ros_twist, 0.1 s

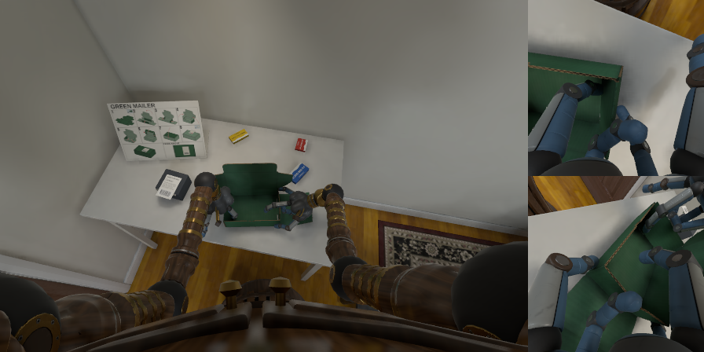R 503 -86 37, 0 76 -65, 100 2 1, 157, tips 0 -55 181, 67 0 179, -2 121 172, 26 0 114. L 532 148 41, 2 -11 -99, -76 64 -9, 97, tips 0 146 157, 43 0 183, 0 29 104, -16 -2 182. Base. Camera 95 -5 1141, 48 -3 -88, -6 -100 0

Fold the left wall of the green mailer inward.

right_twist: {linear: {x: 0.000, y: 0.000, z: 0.000}, angular: {x: 0.00, y: 0.00, z: 0.00}}
right_gripper: {position: 0.143}
right_thumb: {thumb_x: 0.000, thumb_y: 0.000, thumb_z: 0.000}
right_index: {index_x: 0.000, index_y: 0.000, index_z: 0.000}
right_middle: {middle_x: 0.000, middle_y: 0.000, middle_z: 0.000}
right_ring: {ring_x: 0.000, ring_y: 0.000, ring_z: 0.000}
left_twist: {linear: {x: 0.004, y: 0.003, z: -0.001}, angular: {x: 0.39, y: -0.02, z: -0.04}}
left_gripper: {position: 0.103}
left_thumb: {thumb_x: 0.000, thumb_y: 0.000, thumb_z: 0.000}
left_index: {index_x: 0.000, index_y: 0.000, index_z: 0.000}
left_middle: {middle_x: 0.000, middle_y: 0.000, middle_z: 0.000}
left_ring: {ring_x: 0.000, ring_y: 0.000, ring_z: 0.000}
cmd_vel: {linear: {x: 0.000, y: 0.000}, angular: {z: 0.00}}
